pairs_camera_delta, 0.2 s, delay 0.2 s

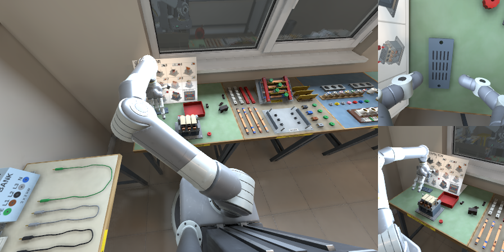R -210 -142 860, 0 57 82, 20 81 -55, 58, tips 0 -42 167, 30 125 156, 0 40 168, -30 123 158. Base. Head -3 56. Camera 702, 0 -56 -83

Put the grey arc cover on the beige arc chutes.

position x=-3 y=+14 z=+22 grip=-4 thumb thumb_x=+0 thumb_y=+3 thumb_z=-3 index index_x=+0 index_y=-1 index_z=+0 middle middle_x=+0 middle_y=-3 middle_z=-2 ring ring_x=+0 ring_y=+1 ring_z=-1 | base forward=+0 left=+0 turn_left=+0.0
